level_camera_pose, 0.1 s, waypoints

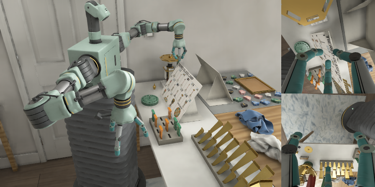R -74 596 728, 0 100 0, 28 0 96, 142, tips 0 -82 147, 71 41 147, -71 41 147. L 269 647 1693, 8 100 3, 90 -8 42, 31, tips 0 24 147, 20 -12 147, -20 -11 147. Base. Camera 969, -1 49 87, 100 3 0
R481649432500600500528500596142t500500500i500500500m500500500 L567662673508600503590492542031t500500500i500500500m500500500 B500500500

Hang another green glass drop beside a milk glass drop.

L566663662508600502590492542031
